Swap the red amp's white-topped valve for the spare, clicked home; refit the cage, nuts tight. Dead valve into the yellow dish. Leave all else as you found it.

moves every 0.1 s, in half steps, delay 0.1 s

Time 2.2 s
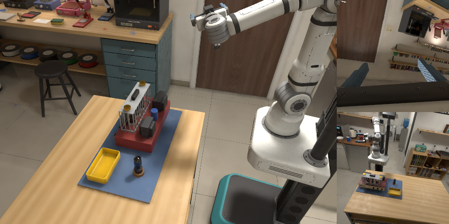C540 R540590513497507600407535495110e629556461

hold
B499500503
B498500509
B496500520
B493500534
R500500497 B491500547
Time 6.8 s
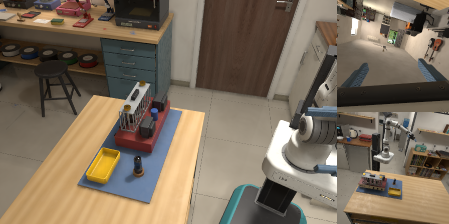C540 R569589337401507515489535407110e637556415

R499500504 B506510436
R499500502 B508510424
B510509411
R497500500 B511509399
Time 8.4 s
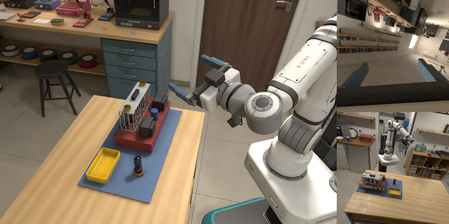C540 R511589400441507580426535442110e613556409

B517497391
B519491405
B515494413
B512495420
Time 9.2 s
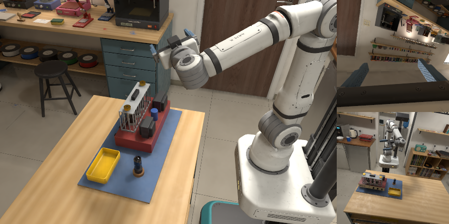C540 R502590449479508598409535478110e600556413

B504489479
R496502505
R502498491
hold
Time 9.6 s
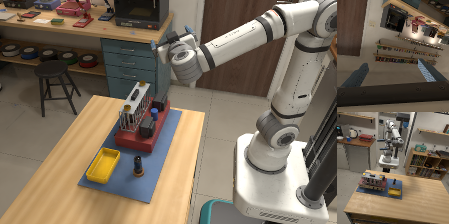C540 R503590453482507598408535481110e599556414

hold
hold
hold
hold
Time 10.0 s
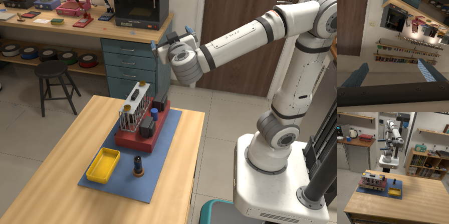C540 R503590453482507598408535481110e599556414

hold
hold
R500508507497510508460 B500500500
R497518515491518516460
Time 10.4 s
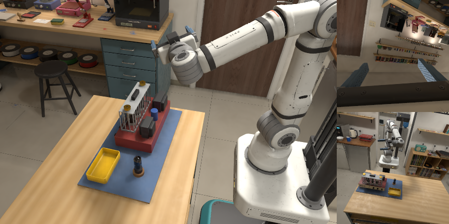C540 R503590453483507598408535481110e599556414

R492528521488526523460
R493530522487528525460
R496530522487530525460
R496530522487530525461
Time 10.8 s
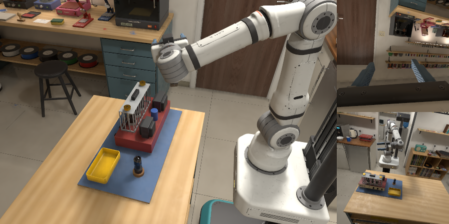C540 R502596457501515599401517498072e588557412

R493532522485530527500
R493532522485530527500
R493532520487530525500
R493530520487528525500
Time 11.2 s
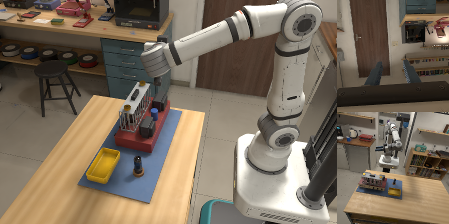C540 R500601461516525595401502516042e580558412

R493532520487528525500
R495530521485530527500
R493532520487530525500
R490532520487530525500
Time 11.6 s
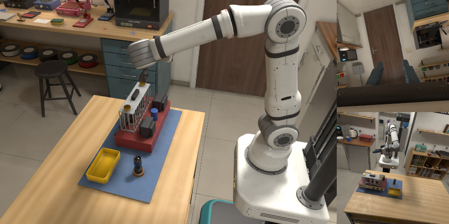C540 R499607465529538588408487536042e572560413

R491532518487528525500
R491532518485528527500
R491532518487530528500
R490532517487530528500
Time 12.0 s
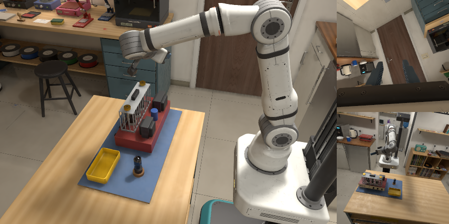C540 R497614469538552576420477555042e566562416

R490532517487530525500
R490532517487528525500
R489532519487528525500
R489532519485530527500
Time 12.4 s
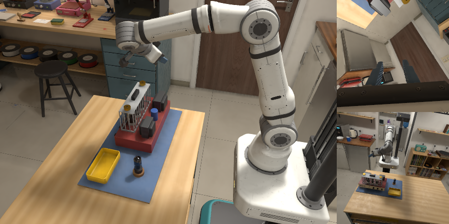C540 R495620472542566563438470573042e560564420

R487530518485530527500
R488530516485530527500
R488532516487528525500
R487532518485528527500
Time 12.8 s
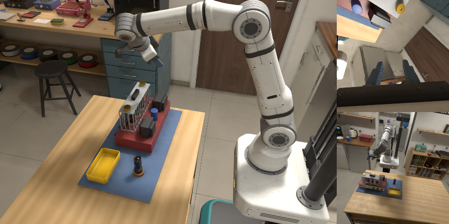C540 R492627476540579547461469587042e557566424

R486530519485530527500
R484530518485530527500
R485530517487530525500
R484530515488530526500
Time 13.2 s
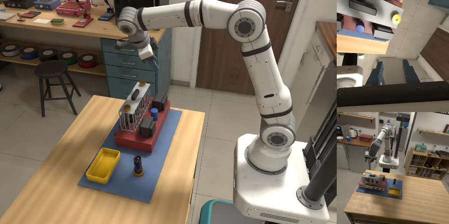C540 R489634480532590529487474596042e555568430

R483530517487530528500
R484530518485528527500
R484528518485528527500
R484528518487530525500
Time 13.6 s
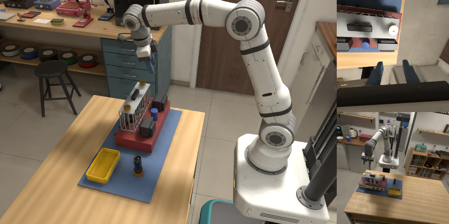C540 R486639483522596516508482598042e556568433

R483528517487530525500
R483526517487528525500
R485522517489524524500
R488518513490520520500
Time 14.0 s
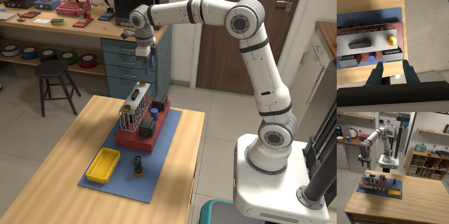C540 R482645486505600503532496595042e557569438

R492510507494512511500
hold
R500500500
hold
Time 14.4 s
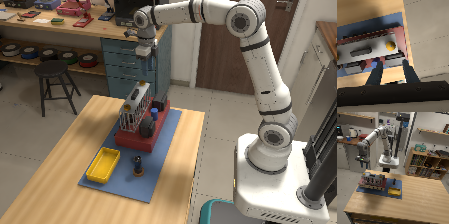C540 R481646487500600500537500593042e557569439

hold
R500498500
hold
Re503508500
Re504516498
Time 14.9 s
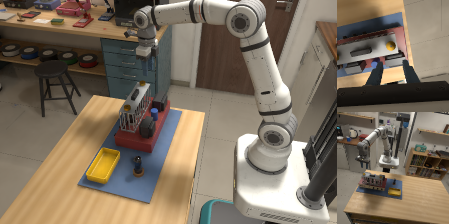C540 R481646487500600500537500593042e558569439

Re504522498
Re504524498
R500498500e504528498
Re505534496
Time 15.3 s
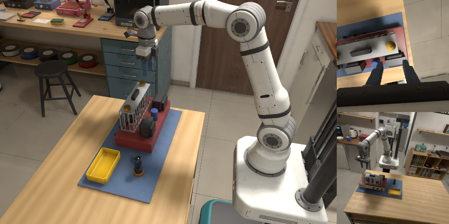C540 R481646487500600500537500593042e558574439

Re504538498
Re504540498
Re504540498
Re503542500
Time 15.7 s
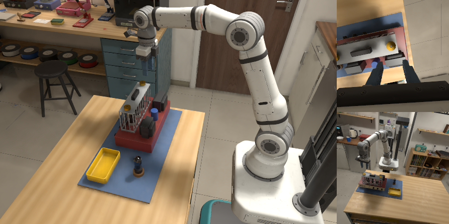C540 R481646487500600500537500593042e559580438

Re503544500
Re500544500
Re500544500
Re499544502
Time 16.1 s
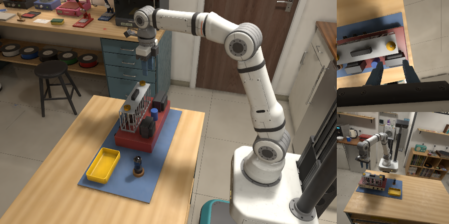C540 R481646487500600500537500593042e559590438

Re499546502
Re498546503
Re496546502
Re495546504
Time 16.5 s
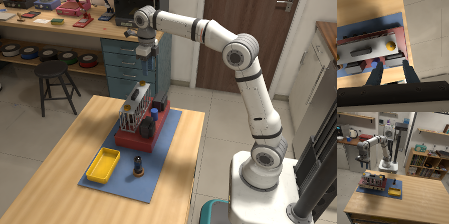C540 R481646487500600500537500593042e559599438

Re495546504
R500502500e495540504
Re496530502
Re499520502
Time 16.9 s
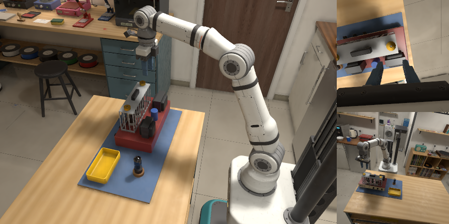C540 R481646487500600500537500593042e558606439

hold
hold
hold
hold
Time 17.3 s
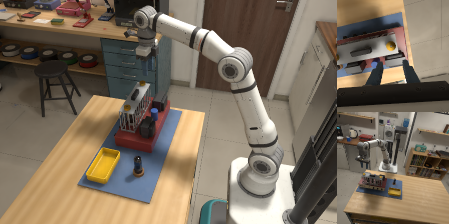C540 R481646487500600500537500593042e557608439

R489522504
R477542508
R467564511
R467568511499498502500
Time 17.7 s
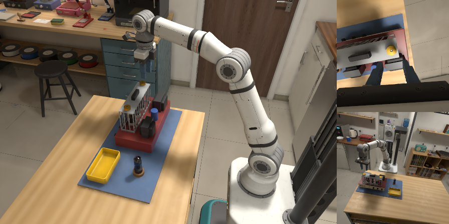C540 R478652488500600500537500593042e556609440

R480562507
R490550503
R498528499
hold
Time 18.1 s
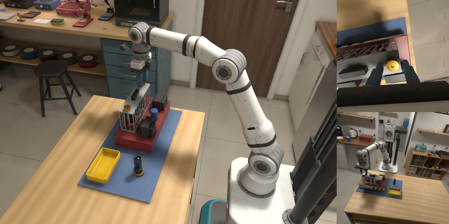C540 R474664489500600499536501593042e553611441

hold
R502498501500500500472
hold
hold
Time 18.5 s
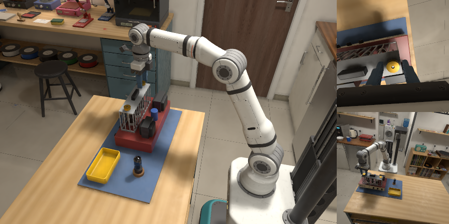C540 R474664489500600500536501593037e553611441

hold
hold
hold
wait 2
R500500500500458500500
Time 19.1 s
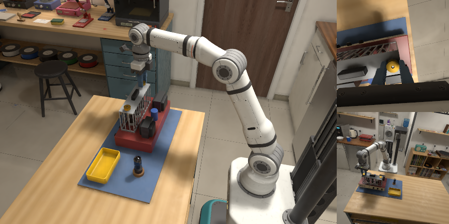C540 R474664489500600499536501593027e553611441

R500500500500414500500
R500500500500388500500
R500500500500386500500
R500500500500386500500
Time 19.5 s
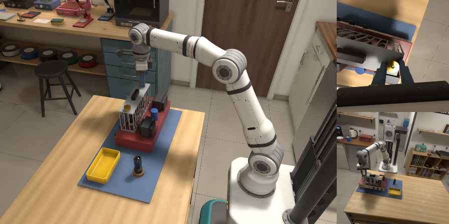C540 R474664489500600500481500598027e553611441

R500500500500386500500
R501500498500386500500
R501500498500386500500
R501500498500388500500
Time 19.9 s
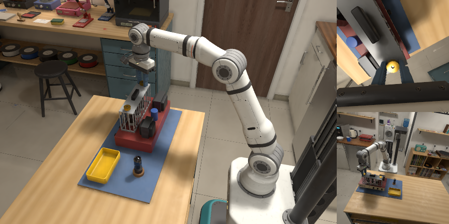C540 R474664489500600500417500556027e553611441

R501500498500388500500
R501500498500386500500
R501500498500386500500
R501500498500386500500
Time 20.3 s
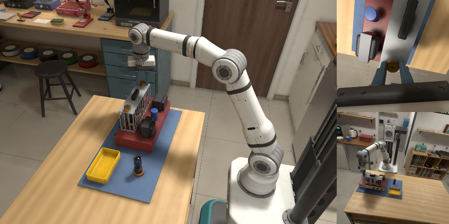C540 R474664489500600500402500481027e553611441

R501500498498394499510
R501500498501430498507
R501500498500470500500
R501500498500494500500
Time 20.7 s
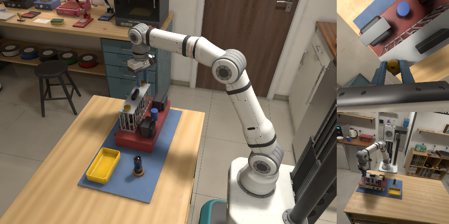C540 R474664489500600500429500429033e553611441

R502500501500508500500
R500500500500548500500
R500498500500590500500
R500498500500614500500
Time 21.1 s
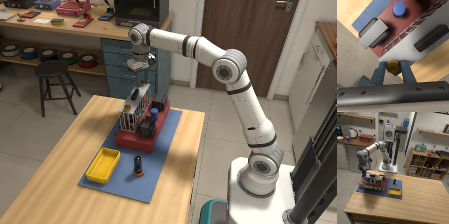C540 R474663489500600500412500452034e553611441

R500500500500620500500
R500500500500622500500
R502500501500622500500
R500500500500620500500
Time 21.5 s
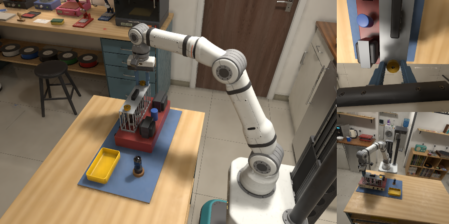C540 R474664489500600499403500523034e553611441

R501500498500620500500
R500500500500620500500
R500500500500622500500
R500498500500622500500
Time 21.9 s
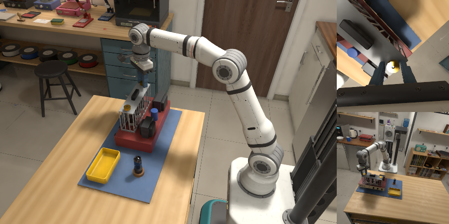C540 R474664489500600499451500587034e553611441

R500498500500620500500
R500500500500620500500
R500500500500620500500
R500500500500622500500
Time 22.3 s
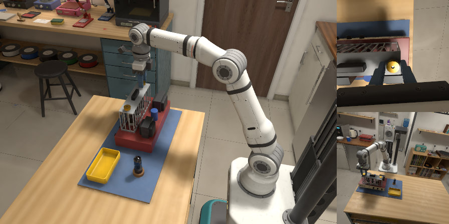C540 R474664489499600500532501595034e553611441

R502498501500622500500
R502500501500620500500
R500500500500620500500
R500500500500620500500
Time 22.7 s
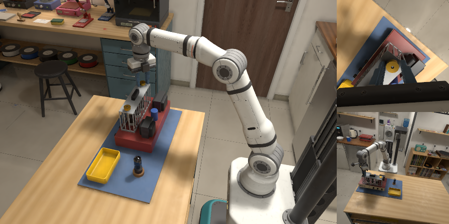C540 R474664489500600500595500531034e553611441

R500500500500622500500
R500500500500622500500
R501500498500620500500
R501500498500620500500
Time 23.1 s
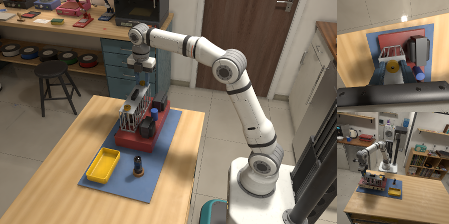C540 R474664489500600500591500459034e553611441

R500498500502620501500
R500498500502622501500
R500500500500620500500
R500500500500620500500
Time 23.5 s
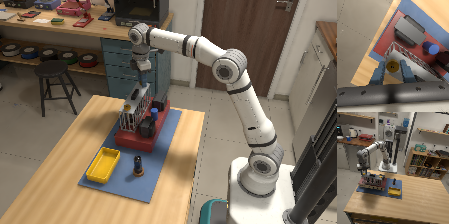C540 R474664489500600500531500405034e553611441

R500500500500614500500
R500500500500576500500
R503500500500532500500
hold
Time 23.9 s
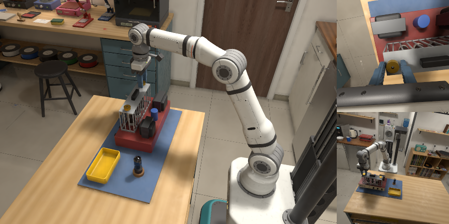C540 R474664489500600500469500405034e553611441

R500498500500500500480
hold
hold
hold
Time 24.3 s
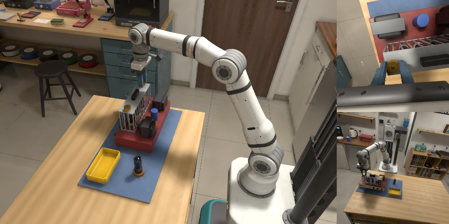C540 R474663489500600500468500405025e553611441

hold
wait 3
R500500500500452500500
R500500500500406500500
R500500500500380500500
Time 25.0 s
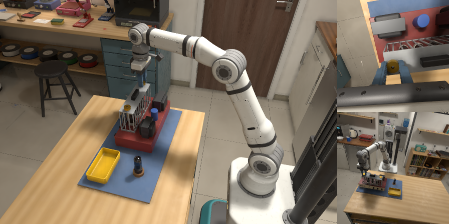C540 R474663489500600500477500403025e553611441

R500500500500380500500
R500500500500380500500
R500500500500380500500
R500500500500378500500
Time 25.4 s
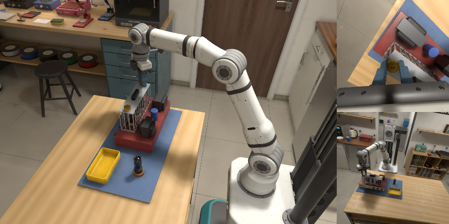C540 R474663489500600500564500423025e553611441

R500500500500378500500
R501500498500378500500
R501500498500380500500
R501500498500380500500
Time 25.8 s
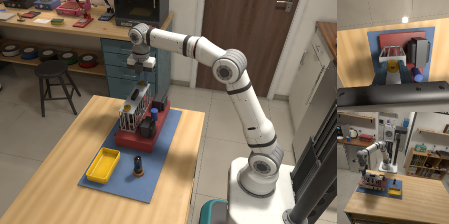C540 R474663489500600500599500486025e553611441

R501500498500378500500
R501500498501378498500
R501500498501378498500
R501500498501380498500
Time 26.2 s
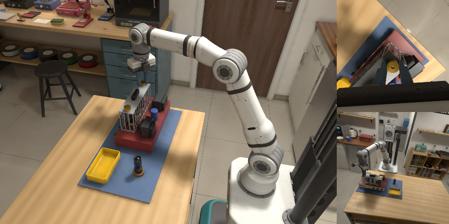C540 R474663489499600500577501564025e553611441

R501500498500380497500
R501500498500378497500
R503500500501378498500
R503500500500378500500
